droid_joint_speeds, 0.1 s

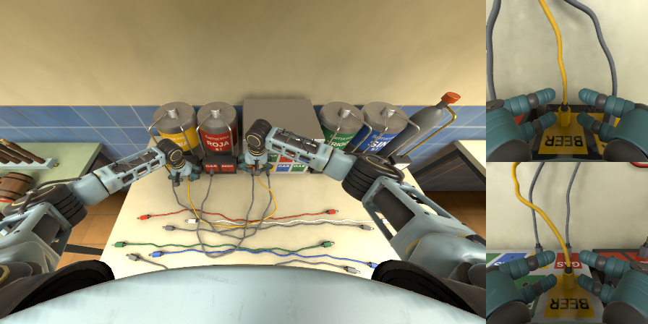R joints 57 19 -76 82 57 -87 -30, 486 -48 130, 4 0 -100, -1 100 0, 26, tips 19 -21 109, 19 21 109, -19 21 109, -19 -21 109. L joints 45 45 -70 83 58 -71 -51, 484 256 49, 5 1 -100, -2 100 1, 27, tips 19 21 109, 19 -21 109, -19 -21 109, -19 21 109. Torso joints 869. Base. Head 0 56. Camera 127 1 716, 56 0 -83, 0 -100 0

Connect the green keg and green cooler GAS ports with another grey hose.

[-0.24, 0.26, 0.12, 0.72, -0.07, -0.30, 1.19, 0.76, 0.000, 0.000, 0.000, 0.000, 0.000, 0.000, 0.000, 0.000, 0.000, 0.000, 0.000, 0.000, -0.39, 0.87, 0.19, 0.79, 0.08, 0.16, 0.76, 0.76, 0.000, 0.000, 0.000, 0.000, 0.000, 0.000, 0.000, 0.000, 0.000, 0.000, 0.000, 0.000, -0.001, 0.000, 0.000, 0.00, 0.00, 0.00]
